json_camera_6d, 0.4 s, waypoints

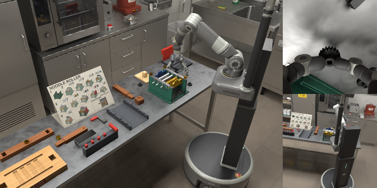R 298 -187 2326, 2 89 46, 100 2 -7, 12, tips 0 -19 157, 30 98 175, 0 16 159, -30 94 176. Base. Camera 2115, 1 -81 -59
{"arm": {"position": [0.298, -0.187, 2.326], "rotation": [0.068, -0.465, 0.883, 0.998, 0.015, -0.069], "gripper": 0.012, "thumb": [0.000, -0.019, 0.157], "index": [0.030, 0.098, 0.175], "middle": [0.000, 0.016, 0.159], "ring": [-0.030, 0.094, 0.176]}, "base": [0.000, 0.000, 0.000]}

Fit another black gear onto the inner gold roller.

{"arm": {"position": [0.305, -0.186, 2.298], "rotation": [0.352, -0.217, 0.910, 0.918, 0.271, -0.291], "gripper": 0.000, "thumb": [0.000, -0.006, 0.150], "index": [0.030, 0.095, 0.176], "middle": [0.000, -0.005, 0.147], "ring": [-0.030, 0.094, 0.176]}, "base": [0.000, 0.000, 0.000]}
